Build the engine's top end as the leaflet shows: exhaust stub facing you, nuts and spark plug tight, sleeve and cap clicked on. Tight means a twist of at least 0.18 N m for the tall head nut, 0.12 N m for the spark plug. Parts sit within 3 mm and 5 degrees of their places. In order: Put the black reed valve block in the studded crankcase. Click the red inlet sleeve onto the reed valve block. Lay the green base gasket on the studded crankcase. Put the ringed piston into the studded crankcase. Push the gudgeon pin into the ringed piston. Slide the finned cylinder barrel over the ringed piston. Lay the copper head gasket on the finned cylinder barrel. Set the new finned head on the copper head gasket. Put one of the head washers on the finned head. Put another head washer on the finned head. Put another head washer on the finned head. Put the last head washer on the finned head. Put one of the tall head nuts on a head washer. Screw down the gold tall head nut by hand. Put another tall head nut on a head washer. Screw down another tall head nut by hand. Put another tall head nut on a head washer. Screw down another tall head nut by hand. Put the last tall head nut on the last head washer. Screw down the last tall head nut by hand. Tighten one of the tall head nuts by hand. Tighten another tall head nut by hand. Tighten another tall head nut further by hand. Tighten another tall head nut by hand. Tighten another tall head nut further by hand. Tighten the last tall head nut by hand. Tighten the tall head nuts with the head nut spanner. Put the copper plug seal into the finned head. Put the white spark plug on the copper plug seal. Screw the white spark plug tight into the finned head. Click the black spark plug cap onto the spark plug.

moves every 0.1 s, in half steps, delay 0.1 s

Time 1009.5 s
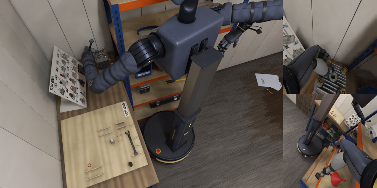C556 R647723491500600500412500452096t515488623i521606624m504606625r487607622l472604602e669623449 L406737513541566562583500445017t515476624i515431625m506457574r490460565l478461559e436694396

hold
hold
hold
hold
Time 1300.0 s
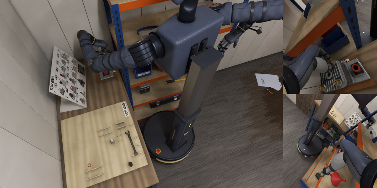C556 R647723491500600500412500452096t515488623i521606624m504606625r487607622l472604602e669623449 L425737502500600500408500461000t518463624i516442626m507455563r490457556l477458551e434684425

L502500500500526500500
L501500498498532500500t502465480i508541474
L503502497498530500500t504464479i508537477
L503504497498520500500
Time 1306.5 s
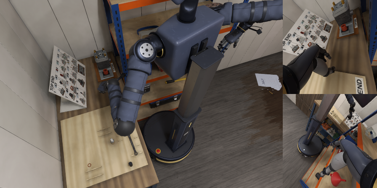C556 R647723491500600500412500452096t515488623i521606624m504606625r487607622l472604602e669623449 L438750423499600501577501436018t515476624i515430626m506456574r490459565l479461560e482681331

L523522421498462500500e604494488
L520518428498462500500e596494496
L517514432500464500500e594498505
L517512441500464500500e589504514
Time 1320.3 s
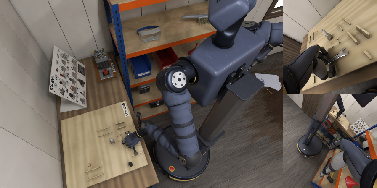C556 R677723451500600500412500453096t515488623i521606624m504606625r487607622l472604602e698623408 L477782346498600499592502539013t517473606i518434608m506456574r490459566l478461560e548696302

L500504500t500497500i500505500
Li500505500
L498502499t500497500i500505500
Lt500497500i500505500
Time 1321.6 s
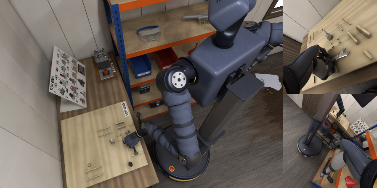C556 R677723451500600500412500453096t515488623i521606624m504606625r487607622l472604602e698623408 L477782346498600499592502539002t518466606i519443608m506456570r490459562l479461556e548696302

L500496500m500500497l500499498
L500494500
L500492500
L500492500t500497498i501506497
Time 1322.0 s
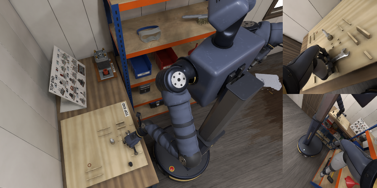C556 R676723451500600500412500453096t515488623i521606624m504606625r487607622l472604602e698623408 L477781346498600499592502539002t518466606i519443608m506456567r490459559l479459554e548695302

Lt500496498i501507497m500500499r499499499l500500499
Lt500495498m500499498r499499498
hold
Lt500494496m500499498r500499498l500499498
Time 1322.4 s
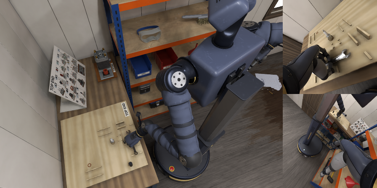C556 R677723451500600500412500453096t515488623i521606624m504606625r487607622l472604602e698623408 L477780346498600499592502539001t518467607i519445607m506456565r490458558l479459553e548695302

hold
hold
hold
hold
hold
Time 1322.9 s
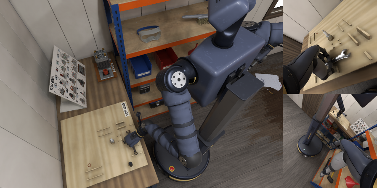C556 R677723451500600500412500453096t515488623i521606624m504606625r487607622l472604602e698623408 L477780346498600499592502539002t518467607i519445607m506455564r490457556l478458551e548695302

L500496500
L500494500
L500492500i500504499m500500499r500500499
L500490500
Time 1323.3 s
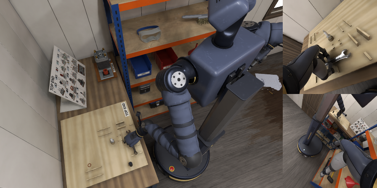C556 R676723451500600500412500453096t515488623i521606624m504606625r487607622l472604602e698623408 L477780346498600499592502539002t518467607i519445607m506455563r490457556l478458551e548695302

L500492500
L500494500
L500496500
hold
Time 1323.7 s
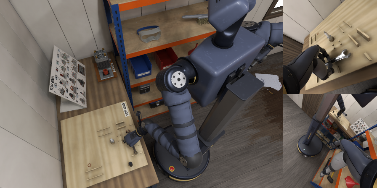C556 R677723451500600500412500453096t515488623i521606624m504606625r487607622l472604602e698623408 L477778346498600499592502539002t517467607i519445608m506455563r490457556l478458551e548694301

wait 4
L500494500
L500490500
L500488498
L500486498
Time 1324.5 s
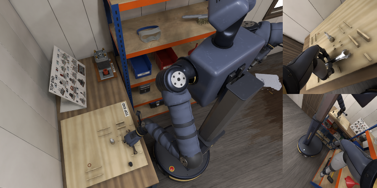C556 R676723451500600500412500453096t515488623i521606624m504606625r487607622l472604602e698623408 L477777346498600499592502539002t517467607i519445608m506455563r490457556l478458551e549694301

L500482500
L500482502
L500484500
L500488500
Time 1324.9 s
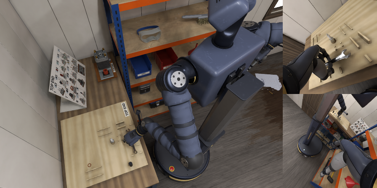C556 R677723451500600500412500453096t515488623i521606624m504606625r487607622l472604602e698623408 L477774346498600499592502539002t517467607i519445608m506455563r490457556l478458551e549692300

L500494500
hold
hold
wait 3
L500480500e493490489
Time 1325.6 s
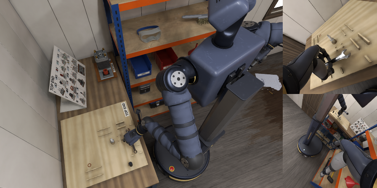C556 R676723451500600500412500453096t515488623i521606624m504606625r487607622l472604602e698623408 L477772346498600499592502539002t517467607i519445608m506455563r490457556l478458551e549692299

L500458500
L500448500
L500446500t501493495i501503499
L500446500
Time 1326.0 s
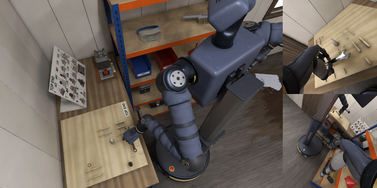C556 R676723451500600500412500453096t515488623i521606624m504606625r487607622l472604602e698623408 L477765346498600499592502539002t517467607i519445608m506455563r490457556l478458551e549689297

L500446500e494476483
L500444500e492476481
L500446500
L498454500
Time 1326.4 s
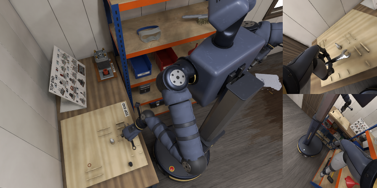C556 R676723451500600500412500453096t515488623i521606624m504606625r487607622l472604602e698623408 L477751346498600499592502539002t518466607i519444609m506455563r490457556l478458551e548684293

L500464500
L500480500
hold
Li500506497
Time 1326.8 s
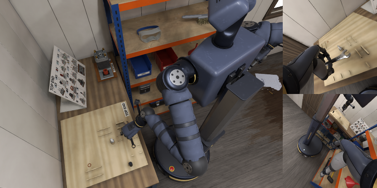C556 R677723451500600500412500453096t515488623i521606624m504606625r487607622l472604602e698623408 L478745346498600499592502539002t518466606i519443609m506455563r490457556l478458551e548681292

hold
hold
hold
hold
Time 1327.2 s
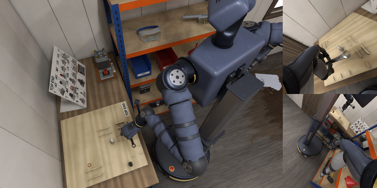C556 R676723451500600500412500453096t515488623i521606624m504606625r487607622l472604602e698623408 L477745346498600499592502539002t517466606i518443609m506455563r490457556l478458551e548681292

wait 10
B503500500
B514500500
B528500500
B541500500
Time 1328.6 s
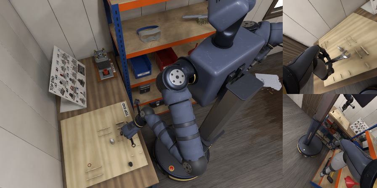C556 R676723452500600500412500453096t515488623i521606624m504606625r487607622l472604602e697623410 L477745347498600500592502539002t517466606i518443609m506455563r490457556l478458551e547681294

B551500500
B558500500
Lt501495497 B559500500
B556500500
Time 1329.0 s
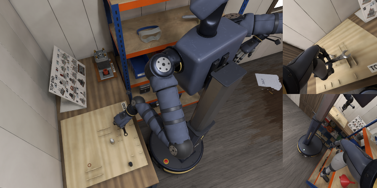C556 R663723470500600500412500453096t515488623i521606624m504606625r487607622l472604602e685623427 L464745366498600499592502539002t517466606i518443609m506455563r490457556l478458551e535681311

L503498495 B550500500
B540500500
B526500500
B511500500
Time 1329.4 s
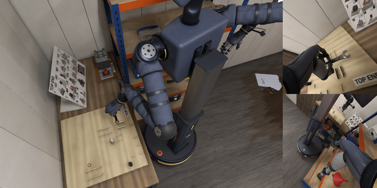C556 R650723488500600500412500453096t515488623i521606624m504606625r487607622l472604602e672623445 L451745383498600499592502539002t517466607i518444609m506455563r490457556l478458551e522681328

hold
hold
B500500500
hold
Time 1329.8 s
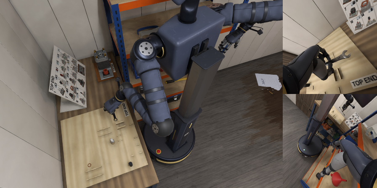C556 R649723489500600500412500453096t515488623i521606624m504606625r487607622l472604602e670623447 L450745385498600499592502539002t517466607i518444609m506455563r490457556l478458551e520681331

hold
hold
hold
hold
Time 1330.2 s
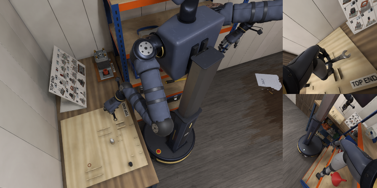C556 R648723490500600500412500453096t515488623i521606624m504606625r487607622l472604602e670623447 L449745386498600499592502539002t517466607i518444609m506455563r490457556l478458551e520681331

hold
hold
hold
L499500504
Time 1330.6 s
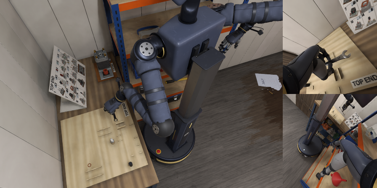C556 R649723490500600500412500453096t515488623i521606624m504606625r487607622l472604602e670623447 L450745385498600499592502539002t517466607i518444609m506455563r490457556l478458551e520681331

hold
Li501507496
hold
hold
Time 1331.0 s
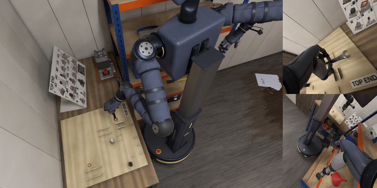C556 R648723490500600500412500453096t515488623i521606624m504606625r487607622l472604602e670623447 L449745386498600499592502539002t517466607i518444609m506455563r490457556l478458551e520682331

L483506516500508500500
L468514532500514498500
L461520542500518498500
L459524544501518498500e439528510
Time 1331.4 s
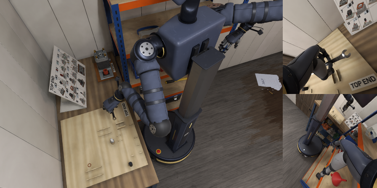C556 R649723490500600500412500453096t515488623i521606624m504606625r487607622l472604602e670623447 L446746389498600499594502534002t518467607i519445607m506455563r490457556l478458551e516685332

L459522544501520498500e437524511
L459520544500520500500i501504498e439524512
L460518546501520498500
L458516549501520498500
